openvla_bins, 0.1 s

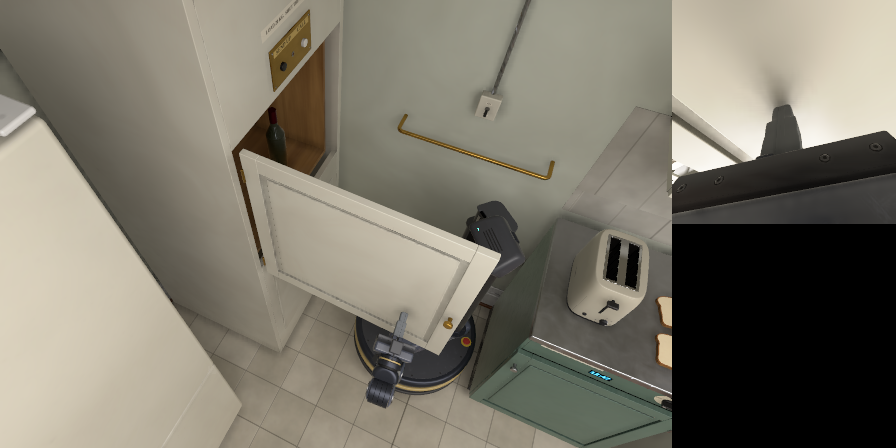R 200 274 1304, 34 -89 30, -94 -34 5, 0. Camera 1389, 1 -57 -82

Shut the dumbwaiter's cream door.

135 114 137 116 121 123 1
